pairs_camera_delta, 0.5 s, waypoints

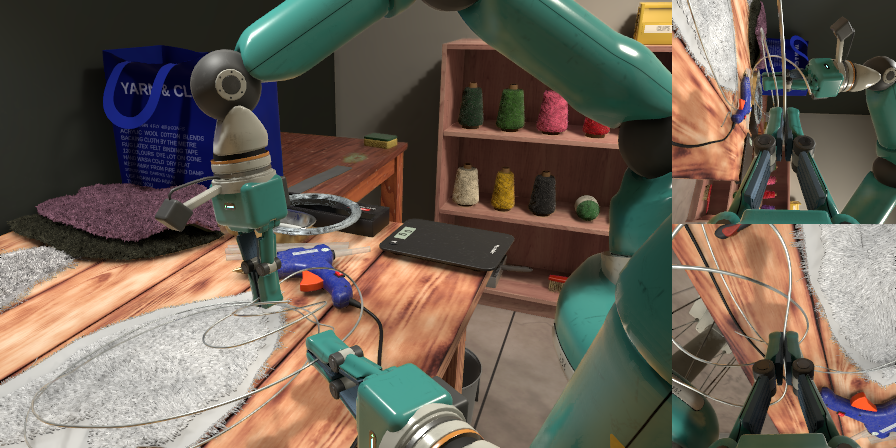R -80 79 639, 15 96 26, -74 -7 67, 1. L -9 111 484, -52 -31 80, -2 -93 -37, 0. Camera 446, -2 -93 -37

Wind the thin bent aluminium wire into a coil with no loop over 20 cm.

R: position x=-8 y=+18 z=-41 rotation rx=-6.5 ry=-45.3 rz=-8.8 grip=-1 | L: position x=+0 y=+0 z=+0 rotation rx=-0.1 ry=-0.1 rz=+0.0 grip=-1
